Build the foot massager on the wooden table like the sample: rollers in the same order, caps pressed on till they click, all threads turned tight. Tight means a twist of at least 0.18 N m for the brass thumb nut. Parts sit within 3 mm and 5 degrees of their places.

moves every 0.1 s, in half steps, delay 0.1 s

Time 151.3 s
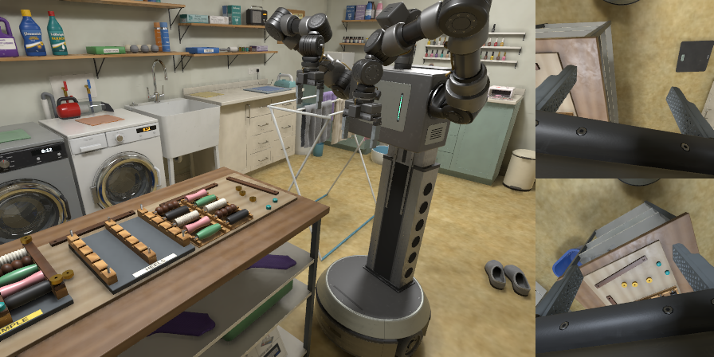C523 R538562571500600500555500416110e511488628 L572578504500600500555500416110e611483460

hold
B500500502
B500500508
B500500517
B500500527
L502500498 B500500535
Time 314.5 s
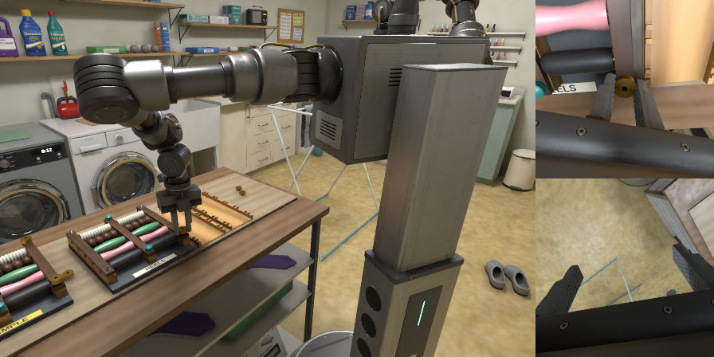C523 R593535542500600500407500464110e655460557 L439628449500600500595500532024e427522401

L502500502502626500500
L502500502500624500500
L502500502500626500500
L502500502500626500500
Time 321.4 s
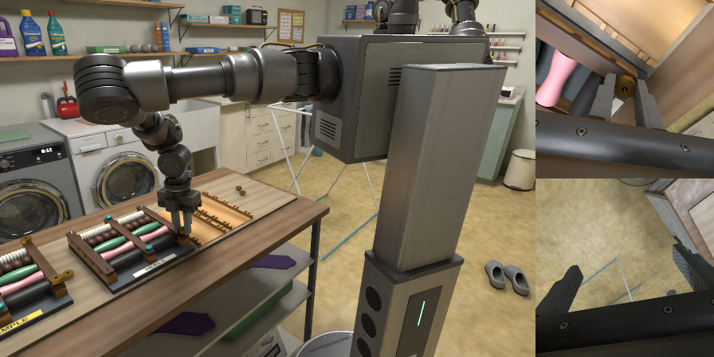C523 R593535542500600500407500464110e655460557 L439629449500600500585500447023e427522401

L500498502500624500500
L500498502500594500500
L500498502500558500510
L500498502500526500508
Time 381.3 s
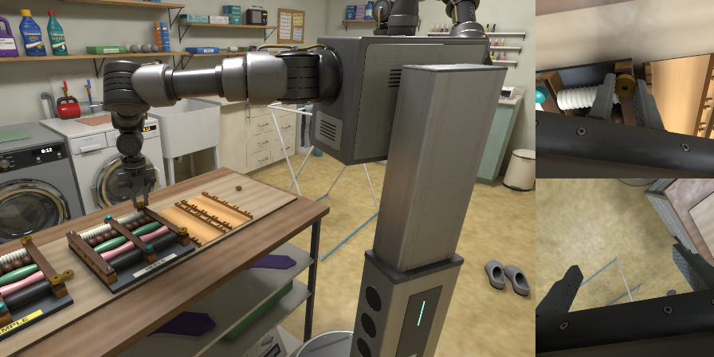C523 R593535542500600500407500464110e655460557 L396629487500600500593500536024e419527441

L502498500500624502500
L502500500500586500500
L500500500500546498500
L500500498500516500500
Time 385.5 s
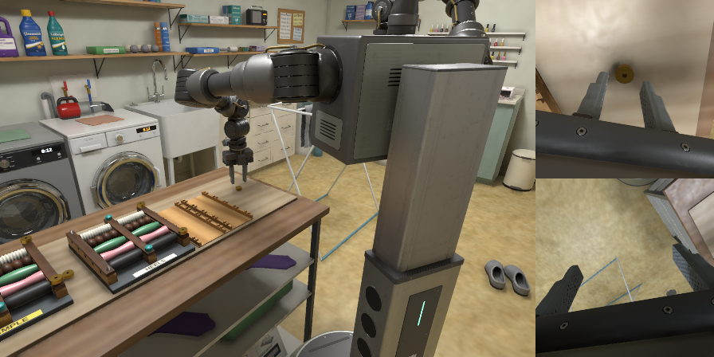C523 R593535542500600500407500464110e655460557 L471633546500600501591500542040e443536500

L500516500
L500544500
L500554498
L500536500
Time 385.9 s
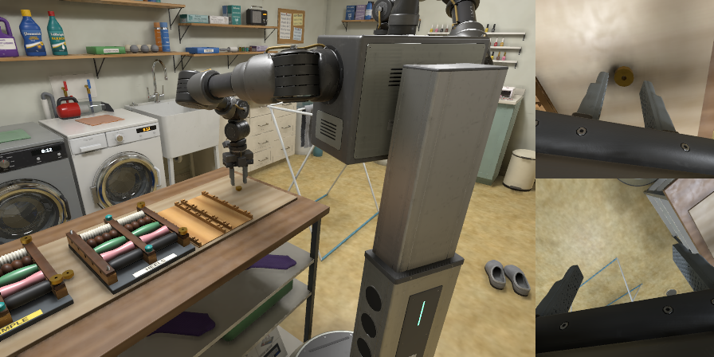C523 R593535542500600500407500464110e655460557 L471638546500600500591500542040e445540500

L500514502
hold
L500500498
hold
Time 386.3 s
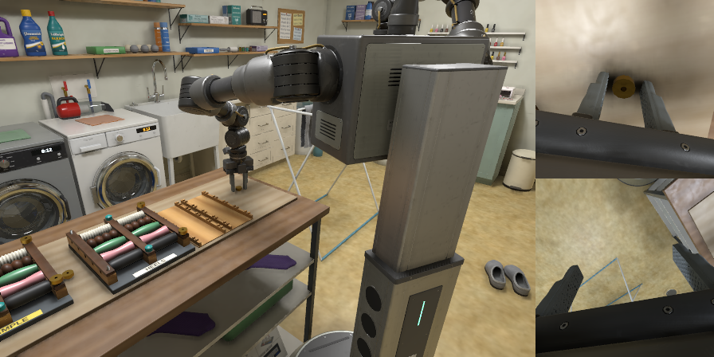C523 R593535542500600500407500464110e655460557 L471641547500600500591500542040e445541500

L498500500500500500460
hold
hold
hold
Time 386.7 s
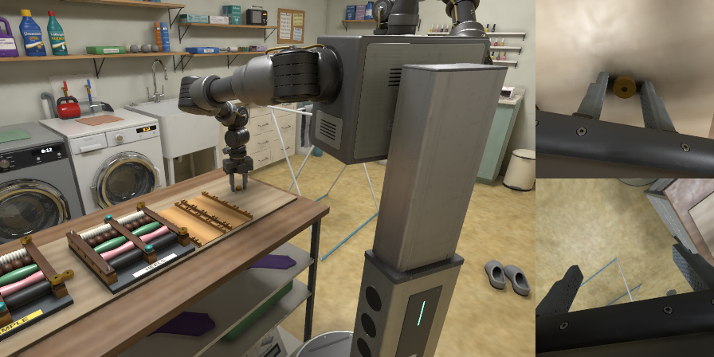C523 R593535542500600500407500464110e655460557 L471641547500600501591500542029e445541500

hold
hold
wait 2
L500484500
L500464498500496500500
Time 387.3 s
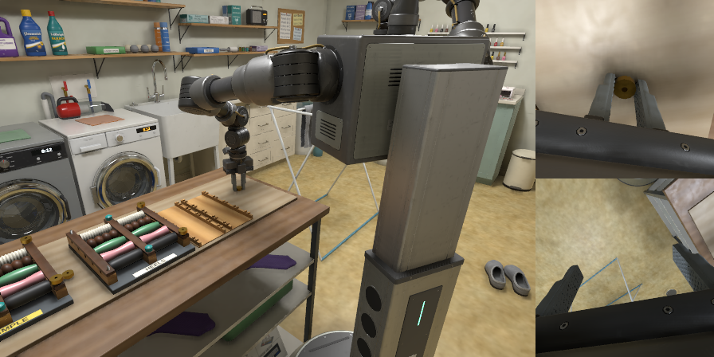C523 R593535542500600500407500464110e655460557 L471641547500600500591500542025e445541500

L497434496500478500500
L495416485498456500500
L479420457500434500500e457450460
L465442428500420500500e447454440
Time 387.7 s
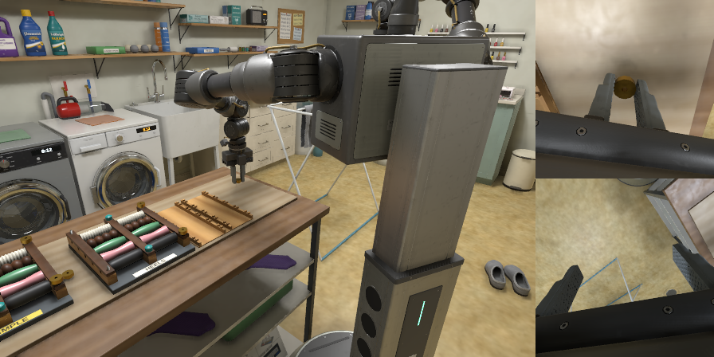C523 R593535542500600500407500464110e655460557 L470628545500600501581500559025e440533496

L453466403500412498500e440472419
L450482396498410498500e442486406
L449494394500410498500
L450496398500410498500
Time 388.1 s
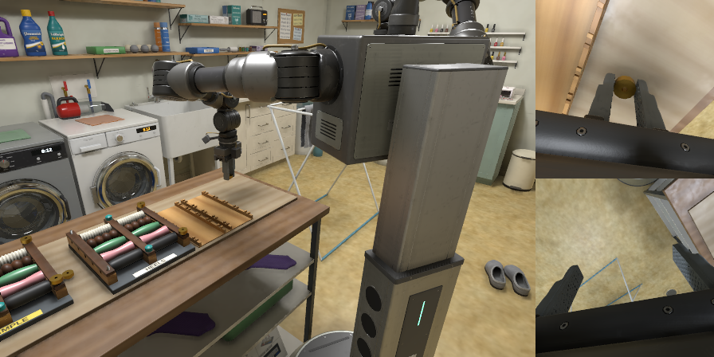C523 R593535542500600500407500464110e655460557 L461622526500600501533499594025e428529478

L450498396498410498500
L450498396498412500500
L450498396498410500500
L450496398500410500500
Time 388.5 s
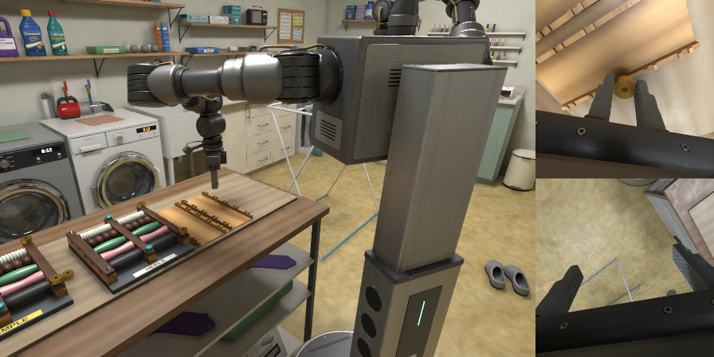C523 R593535542500600500407500464110e655460557 L451621506500600500472500596025e421529455

L450496396500412498500
L452496396500412500500
L450496396500410500500
L452496398500412500500
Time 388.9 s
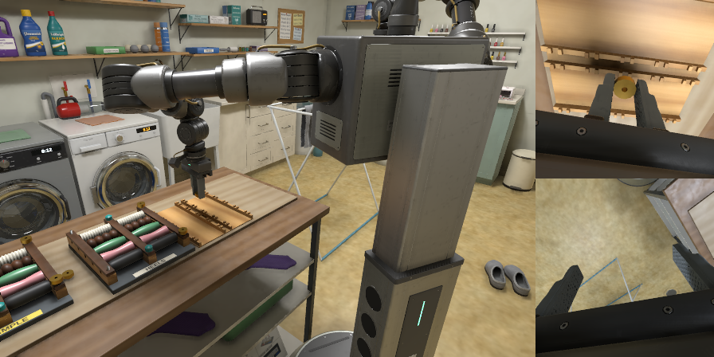C523 R593535542500600500407500464110e655460557 L442620487500600500427500568025e419528437

L450496398500412500500
L450496396498412500500
L448496396500410500500
L450496396500412500500
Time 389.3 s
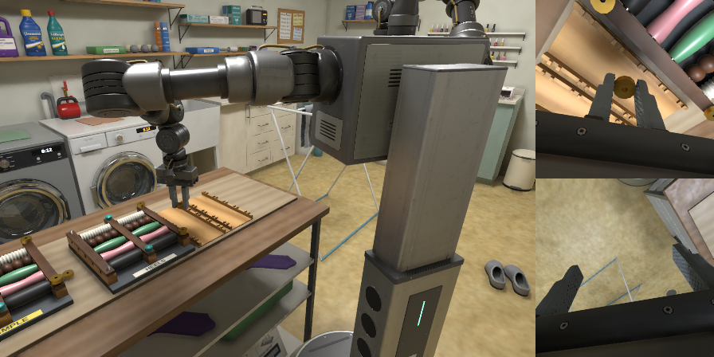C523 R593535542500600500407500464110e655460557 L431620464500600500400500505025e424523408

L450496398500412500500
Re498500500 L450496398500412500500e541482414
L450496398500412500500e544486417
L451496400500412500500e542486428
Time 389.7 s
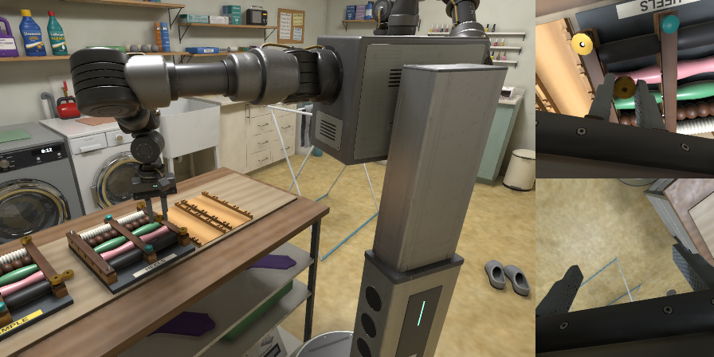C523 R593535542500600500407500464110e655460557 L421619444500600500416500446025e432518390

L450496398500414500500e541490440
L450496396500412500500
L453496400500416500500
L456496405498420500500
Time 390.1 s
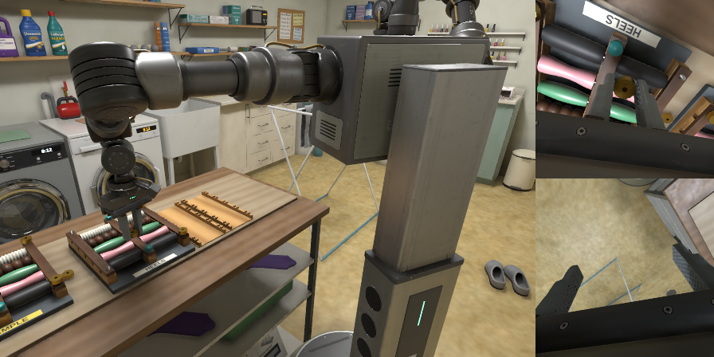C523 R593535542500600500407500464110e655460557 L411618423500600501462501408025e440516379

L464496424498436500500
L473498446500452500500
L486498472500474500500
hold
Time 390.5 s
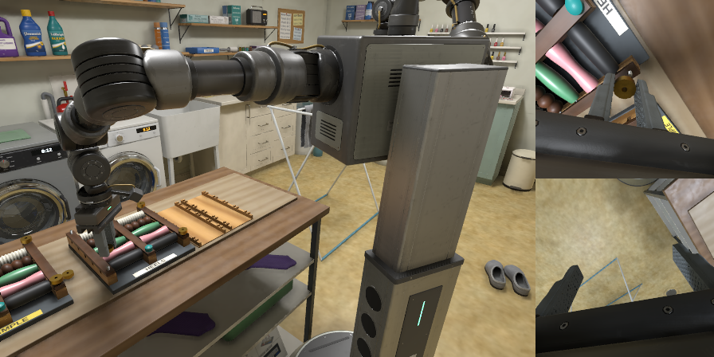C523 R593535542500600500407500464110e655460557 L404618409500600500503500400025e443515375

hold
hold
hold
L500512500
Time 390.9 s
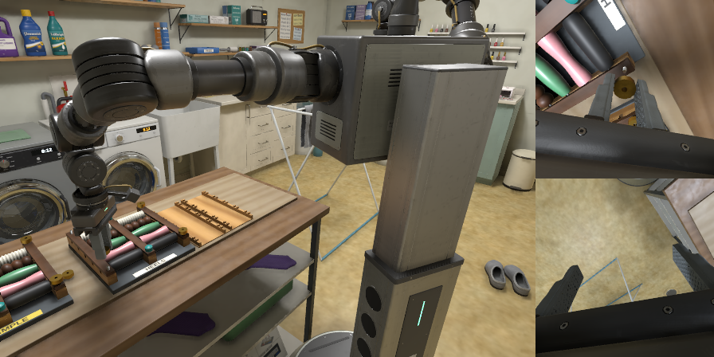C523 R593535542500600500407500464110e655460557 L404618409500600500504500400025e443515375

L500526500e496514501
L500536502
L500538502
L500528500
